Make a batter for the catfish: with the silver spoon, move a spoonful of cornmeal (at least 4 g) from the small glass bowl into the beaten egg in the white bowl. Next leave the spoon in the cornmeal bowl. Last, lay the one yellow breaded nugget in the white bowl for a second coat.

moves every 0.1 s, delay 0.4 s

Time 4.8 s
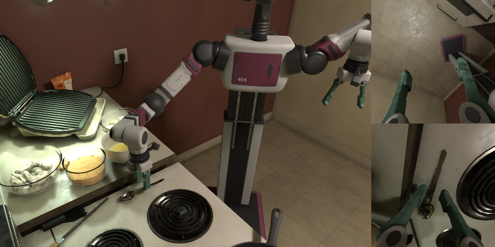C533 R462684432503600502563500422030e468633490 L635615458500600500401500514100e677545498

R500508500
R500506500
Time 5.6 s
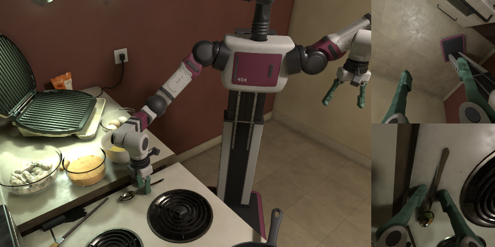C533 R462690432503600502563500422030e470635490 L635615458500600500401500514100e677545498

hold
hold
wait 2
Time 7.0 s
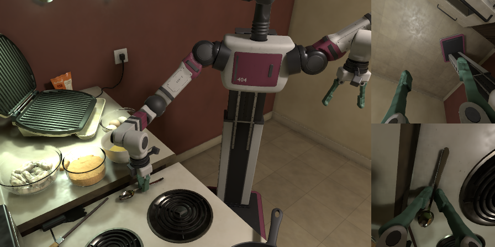C533 R462688432503600502563500422006e469634490 L635615458500600500401500514100e677545498

R498488499499500499500
R499493500
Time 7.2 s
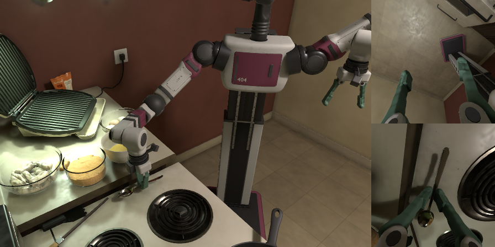C533 R461684431504600502563499422006e468633490 L635615458500600500401500514100e677545498

R499497500500500500500
hold
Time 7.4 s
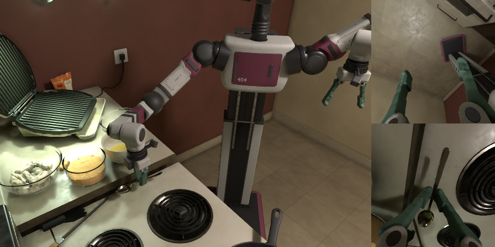C533 R461680431504600502562499422006e467631489 L635615458500600500401500514100e677545498

hold
hold
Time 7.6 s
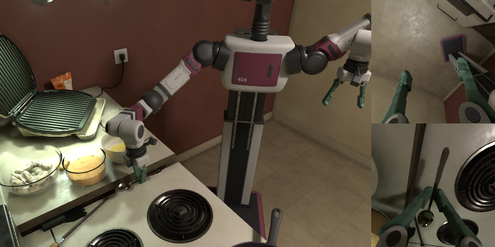C533 R460678431504600501562498422006e466630489 L635615458500600500401500514100e677545498

R500498499499502499500
R500495498498504498500
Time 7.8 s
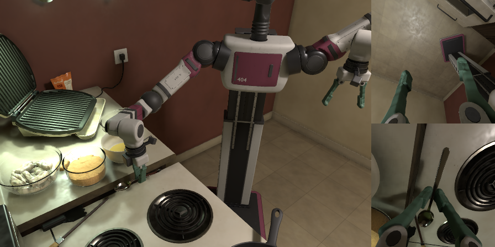C533 R460677431504600501562498422006e466630489 L635615458500600500401500514100e677545498

R498489496497507496500
R497485494496509493500
R497483492495511492500
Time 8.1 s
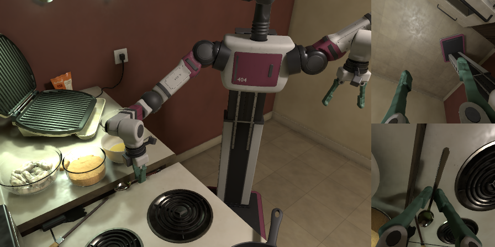C533 R460677431505600501562498422006e466629489 L635615458500600500401500514100e677545498

R497481491494512492500
R496481492494512492500
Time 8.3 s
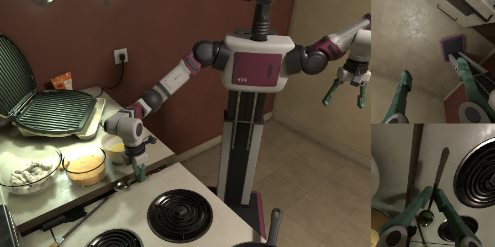C533 R460676430507600499559496419006e465629489 L635615458500600500401500514100e677545498

R496483493495511493500
R497488495496508495500
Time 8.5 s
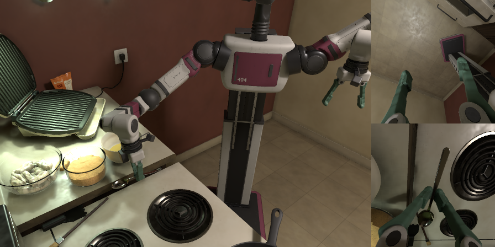C533 R459672429512599495552490415006e464627489 L635615458500600500401500514100e677545498

R499493497497504497500
R499497498499502498500
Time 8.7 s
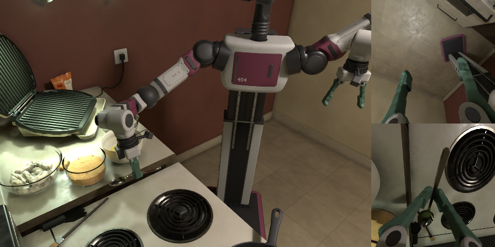C533 R459668427518598489543483411006e462624490 L635615458500600500401500514100e677545498

hold
hold
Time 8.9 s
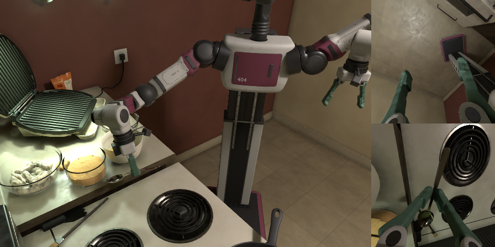C533 R458664425522596484535477409006e461622491 L635615458500600500401500514100e677546498

hold
L500501500
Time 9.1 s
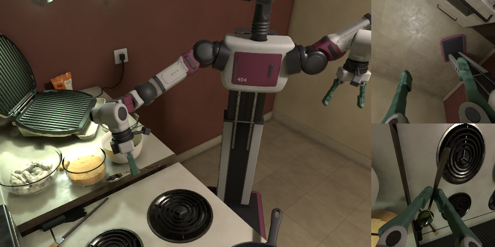C533 R457663425523596482532475409006e460622491 L635615458500600500401500514100e677546498

R500499501e499502500 L500503500e500503500
Re498504500 L500507501e501508500
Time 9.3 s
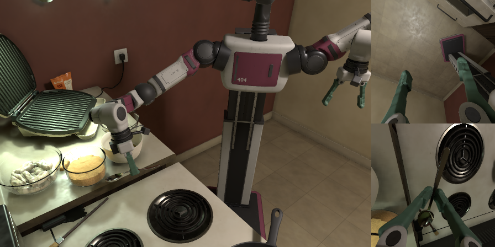C533 R457663425524596482532475408006e460621491 L635615458500600500401500514100e677546498

Re498506499 L500511500e501512500
Re498508498 L500514500e500514500
R501499499e497509498 L500516500e500517500
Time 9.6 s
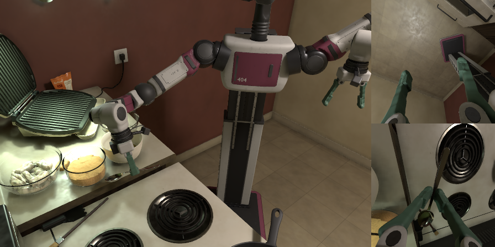C533 R457663425524596482532475408006e460621491 L635615458500600500401500513100e677545498

Re497510498 L500517500e500518500
Re497510498 L500518500e500519500
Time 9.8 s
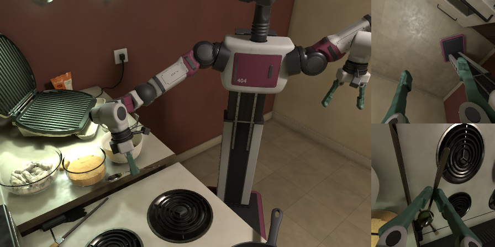C533 R457663425523596482532475408006e460622491 L635617458500600500401500514100e677547498

Re497510497 L500519500e500520500
Re498509497 L500518500e500519500
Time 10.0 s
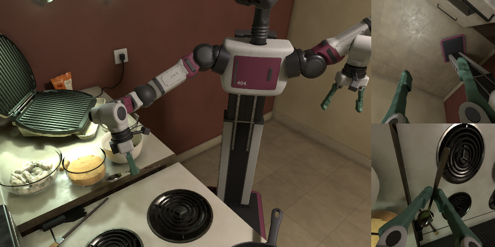C533 R457663425523596482532475408006e459624491 L635620458500600500401500514100e677550498

Re498508497 L501516500e501517500
Re499507498 L501514500e501515500
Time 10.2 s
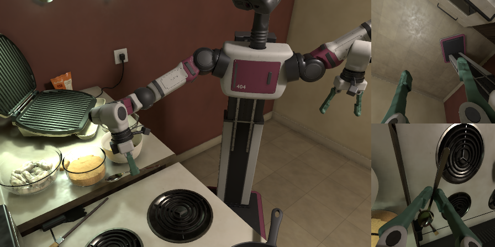C533 R457663425523596482532475409006e459626490 L635624458500600500401500514100e677554498

Re499506498 L500512500e500512500
R500501500 L500509501e500508500
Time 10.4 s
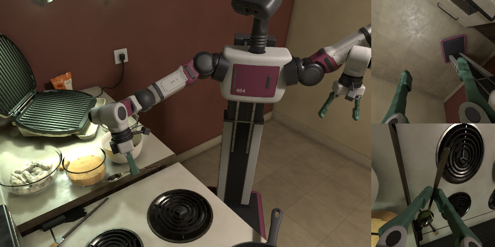C533 R457663425523596482532475409006e458629490 L635628458500600500401500514100e677559498

L500505501e500505500
hold
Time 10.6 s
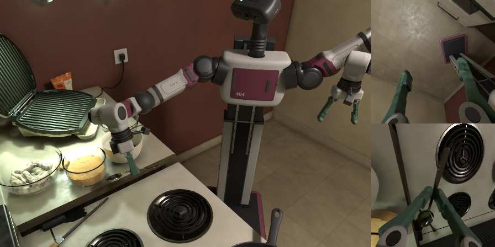C533 R457663425523596482532475408006e458630489 L635632458500600501401500514100e677563498

L500500500
hold
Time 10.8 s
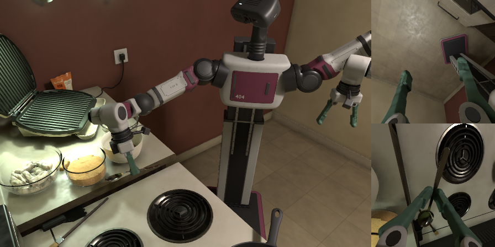C533 R457663425524596482532475409006e457632488 L635635458500600500401500514100e677565498

hold
R498497501499502499500
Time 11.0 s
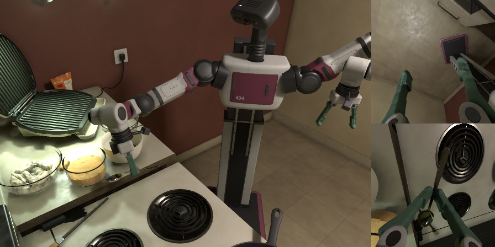C533 R457663425524596482532475409006e457632488 L635636458500600500401500514100e677567498

R495493501499505498500
R490487502498508497500
R486482502498512495500
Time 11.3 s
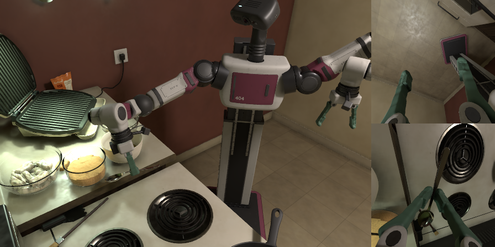C533 R457663425524596482532475409006e457632488 L635636458500600500401500514100e677567498

R482478503497514493500
R480477503497515493500
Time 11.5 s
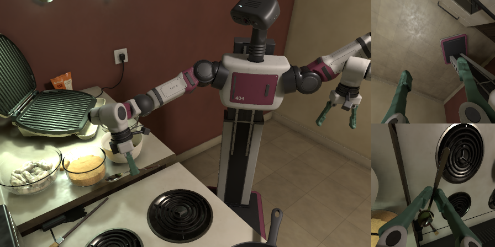C533 R457663425524595482531475408006e457632489 L635636458500600500401500514100e677567498

R479477503497516493500
R480478503496515492500
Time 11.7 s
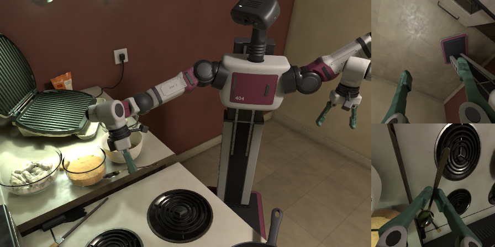C533 R455660425525595479525473407006e456631490 L635636458500600501401500513100e677567498

R480482505496514492500
R479487506497514491500
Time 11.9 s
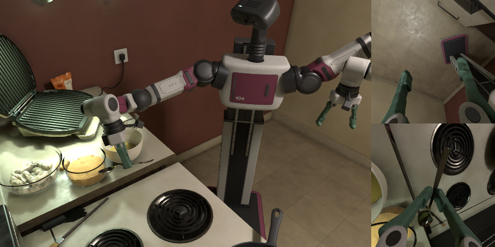C533 R451655426527593474513470405006e454627491 L635636458500600500401500514100e677567498

R479494507496513489500
R480500508496512488500
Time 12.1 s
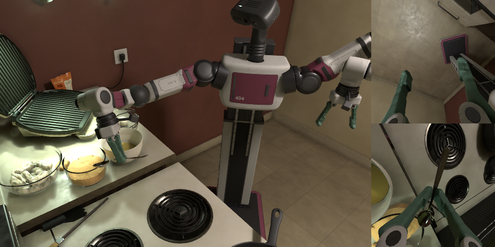C533 R446650426529590469499468405006e453624493 L635636458500600500401500514100e677567498

R481504508496512488500
R484506505496512488500
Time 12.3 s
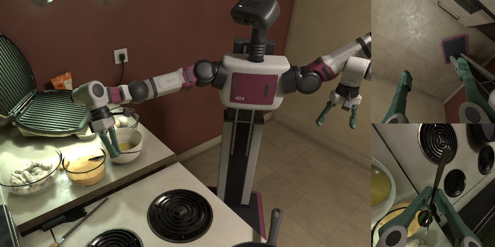C533 R442646427531587463487465407006e451621496 L635636458500600501401500514100e677567498

R489508502497511488500
R492510499497511488500
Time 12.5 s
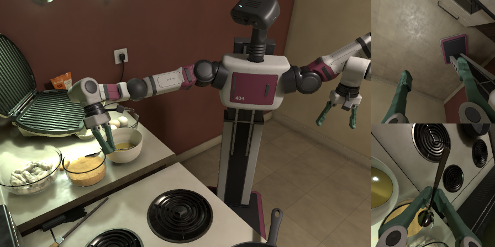C533 R437644429535583457475464410006e450620498 L635636458500600500401500514100e677567498

R493511497497512488500
R493512498498512488500
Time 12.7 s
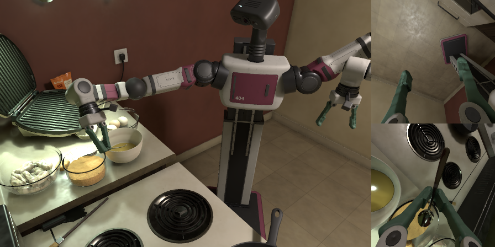C533 R433645431538578451463464414006e450620500 L635636458500600500401500514100e677567498

R493512499499511488500
R492512499499511490500
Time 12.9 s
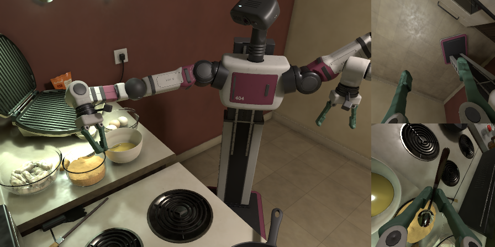C533 R430646432541573446452466419006e450621501 L635636458500600500401500514100e677567498

R490512499500512493500
R488513501501511495500
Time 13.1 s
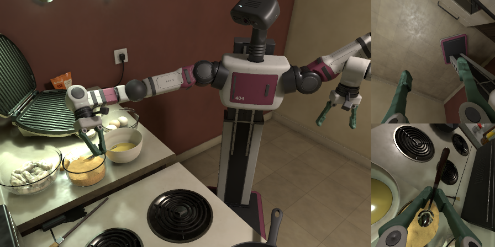C533 R428649431543568440442470424006e450623501 L635636458500600500401500513100e677567498

R488513503503509498500
R489512503506508501500
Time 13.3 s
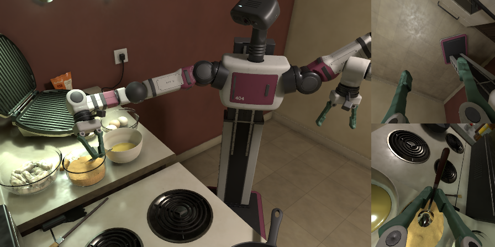C533 R427652431544563436433475430006e450625501 L635636458500600500401500514100e677567498

R490511504509505504500
R492510505511502507500
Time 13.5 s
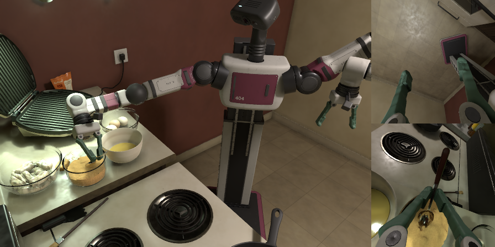C533 R425654430541560432426479437006e450627502 L635636458500600500401500514100e677567498

R494507504513500509500
R496504503514499510500
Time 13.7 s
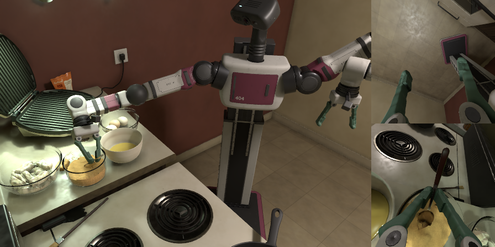C533 R422657431538561430421482442006e450628503 L635636458500600500401500514100e677567498

R498500501515499510500
R500497500515499510500
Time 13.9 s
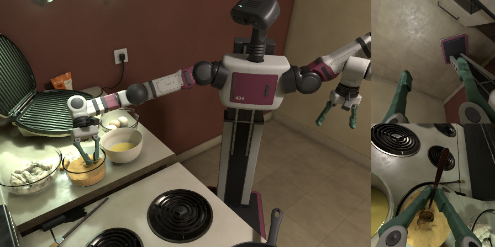C533 R420660432533566433419484444006e450628503 L635636458500600500401500514100e677567498

R502495498514499510500
R504494497513499510500
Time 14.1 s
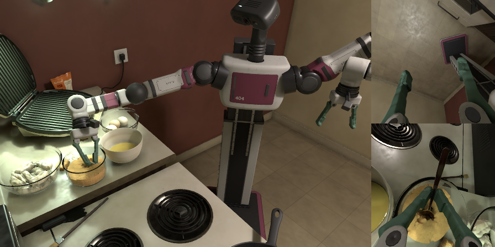C533 R418662433528575440420484443006e450626502 L635636458500600500401500514100e677567498

R506492498512499509500
R507490499511500508500
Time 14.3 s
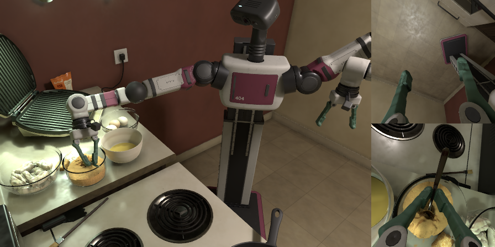C533 R418662433523583449421485440006e450624500 L635636458500600500401500514100e677567498

R508487500509500506500
R509484501507500505500
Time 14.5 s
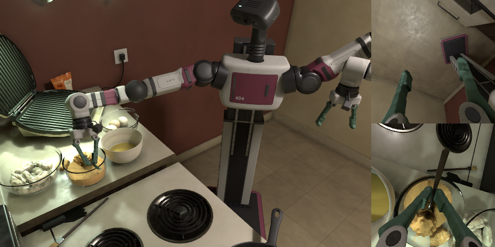C533 R418661433516589458423485438006e451621497 L635636458500600500401500514100e677567498

R509484502506501504500
R508485502505501503500
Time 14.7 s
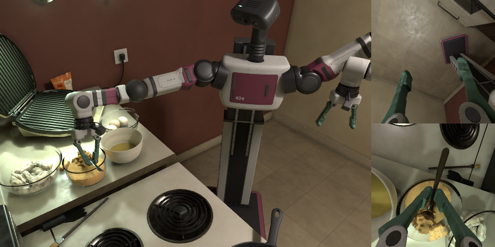C533 R419659432510594467424486436006e451620495 L635636458500600500401500514100e677567498

R506489501503500502500
R504493500502500501500
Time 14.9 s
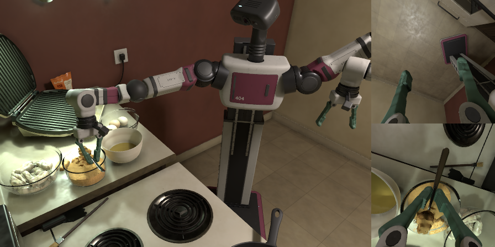C533 R421657432505596474425486435006e452619493 L635636458500600500401500514100e677567498

hold
hold
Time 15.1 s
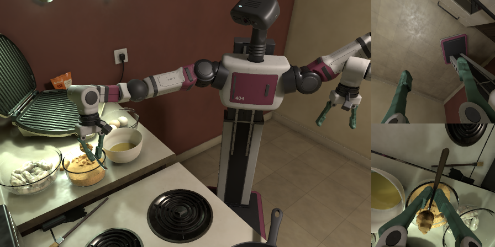C533 R423653432501598478425487435006e452618492 L635636458500600500401500514100e677567498

hold
hold
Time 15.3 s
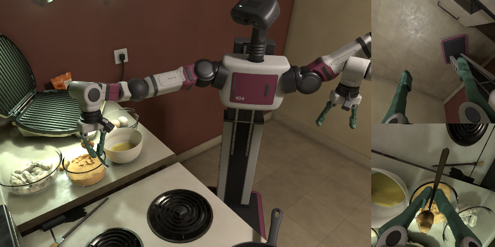C533 R424650433500598481425487435006e452617492 L635636458500600500401500514100e677567498

hold
R503499504
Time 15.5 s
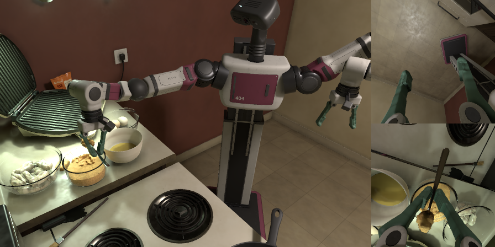C533 R425650433499598482425488435006e453617491 L635636458500600500401500514100e677567498

R505499508500501500500
R509499514501503499500
